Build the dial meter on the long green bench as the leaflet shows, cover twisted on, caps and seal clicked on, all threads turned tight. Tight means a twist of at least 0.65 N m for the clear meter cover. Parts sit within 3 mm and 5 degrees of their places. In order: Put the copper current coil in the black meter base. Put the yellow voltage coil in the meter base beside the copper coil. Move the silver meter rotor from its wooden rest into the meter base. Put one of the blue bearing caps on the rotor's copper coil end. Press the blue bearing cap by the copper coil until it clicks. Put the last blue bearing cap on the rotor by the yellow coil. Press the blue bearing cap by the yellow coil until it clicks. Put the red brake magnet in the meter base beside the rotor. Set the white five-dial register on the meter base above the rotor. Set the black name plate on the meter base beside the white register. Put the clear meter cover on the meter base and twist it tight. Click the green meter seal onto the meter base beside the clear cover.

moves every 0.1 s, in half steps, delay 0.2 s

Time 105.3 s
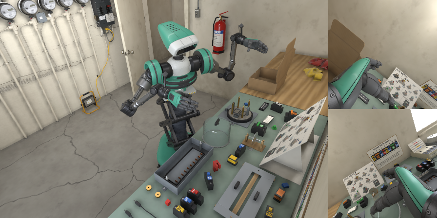C534 R526655495593535511517487402096t515488623i521606624m504606625r487607622l472604602e421697548 L647631597494527404400501506096t515512623i521394624m504394625r487393622l472396602e618703659

hold
Lm500502500
Li498500500m500519499r500511501l500502501
Li496500500m500544485r500542494l502524507
Li495500500m502555462r502563467l506554496
Lm502541456r503551448l507561468
Li498500500m502518469l505539455
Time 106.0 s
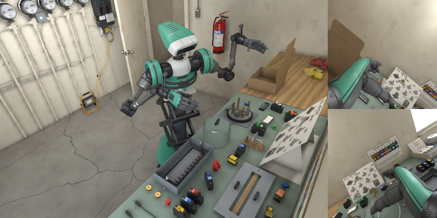C534 R526655495593535511517487402096t515488623i521606624m504606625r487607622l472604602e421697548 L647631597494527404400501506086t515512623i518395624m504428617r487422620l473411608e618703659

Ll501511465
Lm500501494l500499484
Li500501500m500500495r500499495l500499494
R492496500 L496492501t500494501i500506501l501500497
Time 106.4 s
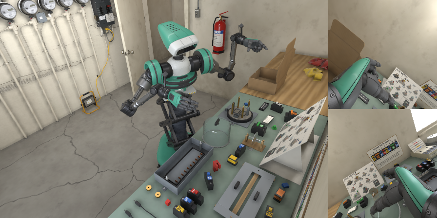C534 R526655495593535511517487402096t515488623i521606624m504606625r487607622l472604602e421697548 L647631597494527404400501506072t515512623i516395624m506457579r490460571l478462564e618703659

R482490501499500502500 L492480502t500489501i500511501
R461482500500500506500 L482460502t500488501i500515501r500500499
R438472499499500511500 L474438502t500487500i500514500
R415468499500498516500 L464416505t500487500i500506500
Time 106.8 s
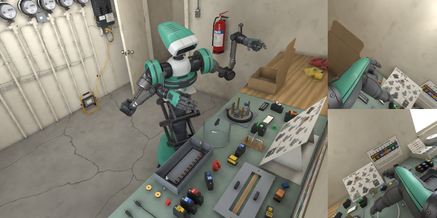C534 R524653495593536511517487402096t515488623i521606624m504606625r487607622l472604602e420696548 L647628598494527404400500506059t515504624i516404625m506456574r490459567l479461560e619701659

R399466499499498521500e457462519 L456400507t500494500i500506500
R390470499500498523500e464470519 L451394508i500502500
R386480498500498525500e472480519 L451394510t500488499i500515499m500500499r500500498l500500498
R386496498502500526500 L453404512t500497500i500501500m501500500r500500499l500500499
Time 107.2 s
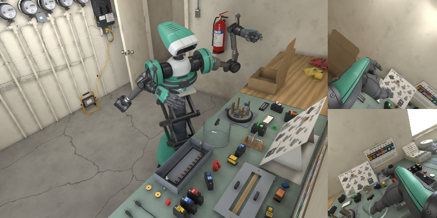C534 R506647495588547511519489402096t515488623i521606624m504606625r487607622l472604602e412689551 L639611599494527404400500506041t515492624i516415625m506456574r490460566l479461560e628685660

R386506498504500526500 L458416513t500489499i500510499m500500499
R388520499504500524500 L468438512t500504500i500494500m500500501r500500501l500500501
R392530498505500521500 L478458510
R405534499505500519500 L489478505
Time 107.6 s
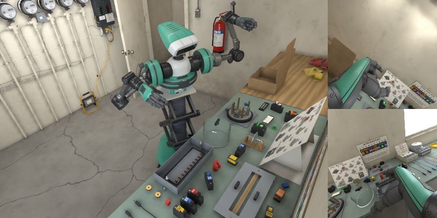C534 R483647495579560512520493402096t515488623i521606624m504606625r487607622l472604602e407687556 L630592601494527404400500506029t515484624i516424625m506456574r490460565l479461559e633662661

R421534497506500517500
R442528498505500513500
R461520500
R477512500501500504500
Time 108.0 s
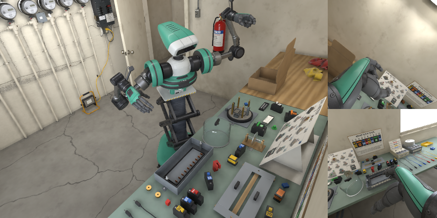C534 R465654495571569514520499402096t515488623i521606624m504606625r487607622l472604602e406690560 L628588602494527404400500506037t515489624i515417625m506456575r490460566l479461560e633655662

hold
hold
hold
hold
B503497499
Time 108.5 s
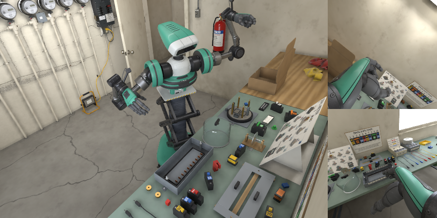C534 R461656495569570515520500402096t515488623i521606624m504606625r487607622l472604602e406691561 L628588602494527404400500506037t515489624i515417625m506456575r490460566l479461560e633656662

B507491497
L498498499 B513484494
B518477491
B523471489
B527465487
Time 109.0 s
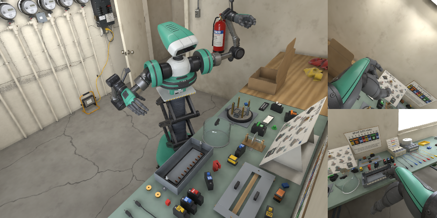C534 R458655493569571514520500402096t515488623i521606624m504606625r487607622l472604602e403691558 L626589599493526404400500507037t515489624i515417625m506456575r490460566l479461560e631656657

B532460486
B535456484
B538452482
B541448480
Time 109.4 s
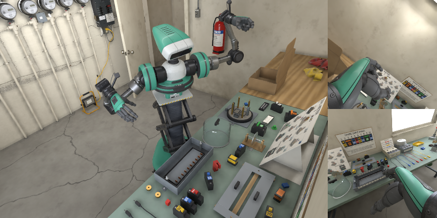C534 R445656480570571511516500401096t515488623i521606624m504606625r487607622l472604602e392691547 L616588579490526404401500511037t515489624i515417625m506456575r490460566l479461560e624656638

B544444479
B545442479
B546440478
B547439478
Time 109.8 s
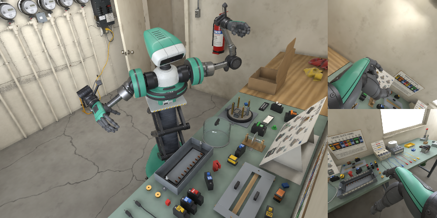C534 R423656460570571508511500401096t515488623i521606624m504606625r487607622l472604602e374691531 L600588550485527405401500516037t515489624i515417625m506456575r490460566l479461560e611656609

B547439477
B547440478
L500500500 B546442478
R500498502 B544444479
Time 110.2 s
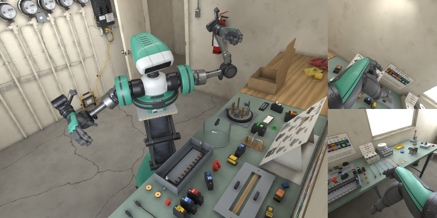C534 R397656439571570503505500400096t515488623i521606624m504606625r487607622l472604602e352691513 L578588518479527406402500522037t515489624i515417625m506456575r490460566l479461560e593656576

B541447480
B539450482
B536454483
B532459485
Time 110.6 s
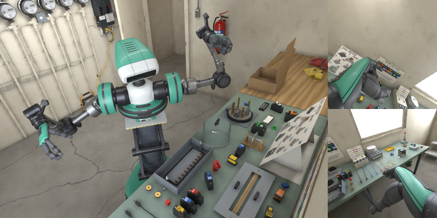C534 R370656421571570499499500400096t515488623i521606624m504606625r487607622l472604602e331691497 L557588488473527407404500528037t515489624i515417625m506456575r490460566l479461560e575656546

B528465487
B524470489
B520476491
B514482493
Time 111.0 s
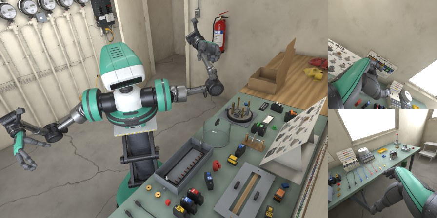C534 R350656408571570496494500400096t515488623i521606624m504606625r487607622l472604602e314691487 L539588468469527409405501532037t515489624i515417625m506456575r490460566l479461560e560656525

B509489496
hold
hold
hold
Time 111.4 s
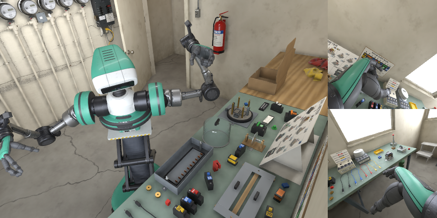C534 R340656403571570495492500400096t515488623i521606624m504606625r487607622l472604602e306691482 L530588458467527409406501534037t515489624i515417625m506456575r490460566l479461560e553656515

hold
hold
hold
R500506498 L500504498
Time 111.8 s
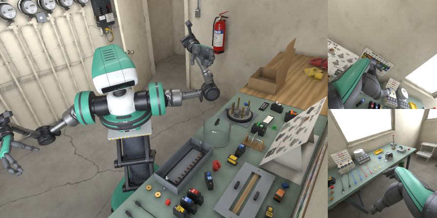C534 R341656403571571494492500400096t515488623i521606624m504606625r487607622l472604602e306691482 L532588459467527409406500534037t515489624i515417625m506456575r490460566l479461560e553656515

R502520500e498516500 L501520498e501518487
R501538498e496534499 L503538495502500500500e503536479
R501550496502500500500e497550495 L500548494e502546475
R499542496e498548490 L499542496e501542479
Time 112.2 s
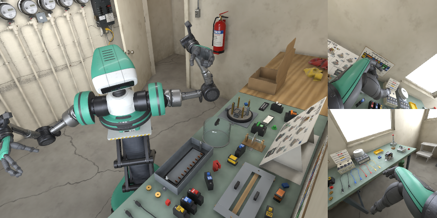C534 R341657403571571494492500400096t515488623i521606624m504606625r487607622l472604602e306692482 L531590458467527409406500534037t515489624i516417625m506456575r490460566l479461560e553657514

R499528502e498540490 L499530504498500500500e500532485
R500510508498500500500 L499512511e499518490
R500496506 L501500510
hold
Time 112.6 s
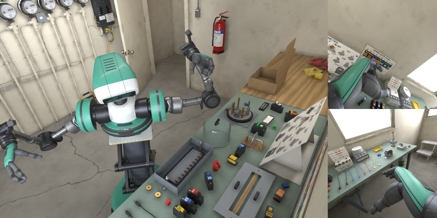C534 R341667402571570495492501400096t515488623i521606624m504606625r487607622l472604602e306702481 L531599457467527409406500534037t515489624i516417625m506456575r490460566l479461560e553666509

hold
hold
hold
hold
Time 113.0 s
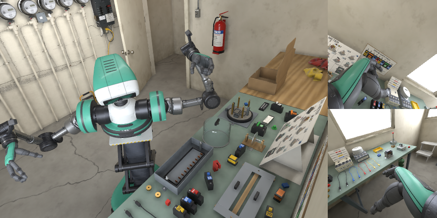C534 R341666403571571494492500400096t515488623i521606624m504606625r487607622l472604602e306702480 L531599459467527409406500534037t515489624i516417625m506456575r490460566l479461560e553666509

R500500502
hold
hold
hold
